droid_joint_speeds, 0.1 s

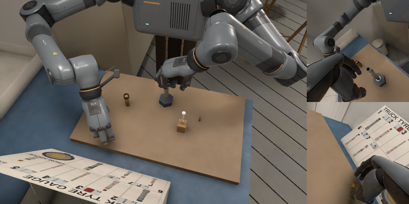R joints 54 65 -51 107 -113 58 -157, 551 -91 63, 2 1 -100, 86 50 2, 35, tips 17 21 124, 26 73 125, 6 73 125, -13 40 67. L joints 35 54 -12 138 100 -91 -15, 395 91 174, 0 -1 -100, 1 100 -1, 35, tips 16 -21 124, 26 -72 125, 6 -72 125, -13 -40 66. Torso joints 567. Camera 851 171 726, -55 -18 -81, -28 96 -3

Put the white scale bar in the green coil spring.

[0.00, 0.01, 0.00, 0.01, 0.00, 0.00, 0.01, 0.63, 0.000, 0.000, 0.000, 0.000, 0.000, 0.000, 0.000, 0.000, 0.000, 0.000, 0.000, 0.000, -0.19, 0.12, 0.11, -0.33, -0.18, 0.11, -0.09, 0.62, 0.000, 0.000, 0.000, 0.000, 0.000, 0.000, 0.000, 0.000, 0.000, 0.000, 0.000, 0.000, 0.000]
